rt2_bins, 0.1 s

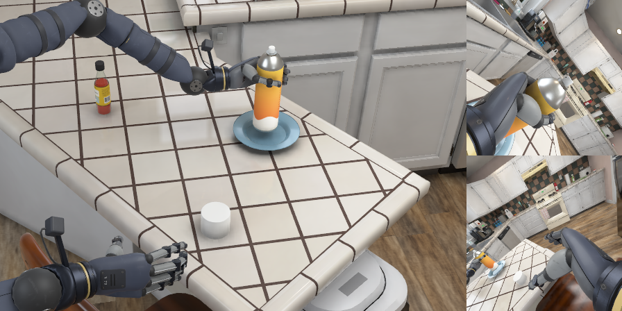R 605 138 286, -24 89 -39, 94 31 12, 96, tips 15 -12 123, 21 105 124, 4 106 126, -13 107 122, -28 104 102. L 461 844 199, 99 14 0, 14 -99 0, 33, tips 14 -12 123, 21 -64 124, 4 -55 125, -13 -60 121, -28 -79 109. Camera 1185 -531 1226, -41 65 -64, 83 55 3

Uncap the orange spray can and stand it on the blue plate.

0 128 128 128 128 128 128 0 128 128 128 128 128 128 128 128 128 128 128 128 128 128 128 128 127 126 128 128 128 209 129 128 128 128 128 128 128 128 128 128 128 128 128 129 128
